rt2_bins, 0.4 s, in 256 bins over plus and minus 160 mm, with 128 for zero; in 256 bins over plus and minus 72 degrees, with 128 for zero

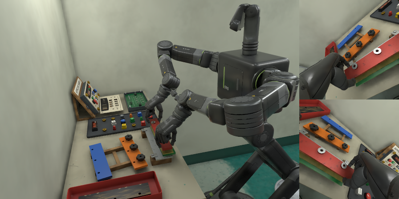R 424 -146 89, 0 0 -100, 100 -2 0, 24, tips 15 20 124, 15 73 125, 6 45 63, -10 42 56, -22 41 51. L 431 84 89, 0 0 -100, -100 2 0, 25, tips 15 -19 124, 15 -73 126, 6 -45 62, -10 -42 56, -22 -41 51. Base. Camera 653 870 637, -19 -90 -38, -97 23 -7

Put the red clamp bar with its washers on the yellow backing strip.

0 128 128 125 128 128 128 231 128 128 128 128 128 128 128 128 128 128 128 128 128 128 128 127 128 125 128 128 128 229 128 128 128 128 128 128 128 128 128 128 128 128 128 128 128 128 128 128
